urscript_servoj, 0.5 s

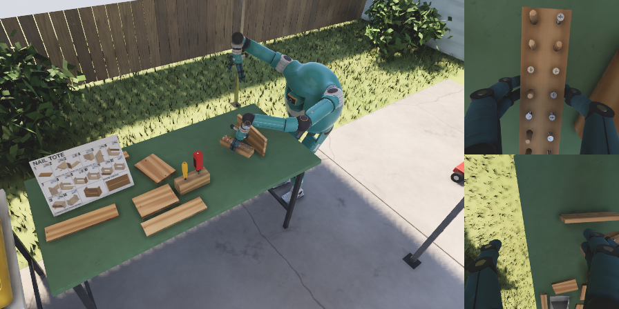R joints 123 73 -62 91 112 -115 -36, 473 -242 375, 0 0 -100, 0 100 0, 126, tips 0 -75 146, 12 74 147, -12 74 147. L joints 100 39 -65 60 89 -78 65, 655 81 99, 11 -23 -97, -91 -41 0, 54, tips 0 37 145, 12 -34 146, -12 -34 146. Torso joints 422. Base. Camera 1509 1234 1359, -43 -60 -68, -84 54 5
servoj([2.1429, 1.2723, -1.0815, 1.5956, 1.9562, -2.0136, -0.6359]) # right
rq_move(0) # right
set_thumb([0.000, -0.075, 0.146]) # right
set_index([0.012, 0.074, 0.147]) # right
set_middle([-0.012, 0.074, 0.147]) # right
servoj([1.7410, 0.6857, -1.1430, 1.0440, 1.5570, -1.3675, 1.1282]) # left
rq_move(146) # left
set_thumb([0.000, 0.037, 0.145]) # left
set_index([0.012, -0.034, 0.146]) # left
set_middle([-0.012, -0.034, 0.146]) # left
set_torso([0.422])
set_base([0.000, 0.000, 0.0000])

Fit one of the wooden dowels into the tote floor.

servoj([2.1464, 1.2732, -1.0798, 1.5957, 1.9577, -2.0158, -0.6345]) # right
servoj([1.7289, 0.5574, -1.1832, 0.9963, 1.5874, -1.3459, 0.8403]) # left
rq_move(175) # left
set_thumb([0.000, 0.011, 0.138]) # left
set_index([0.012, -0.015, 0.142]) # left
set_middle([-0.012, -0.015, 0.141]) # left
set_torso([0.421])
set_base([0.000, 0.000, 0.0002])
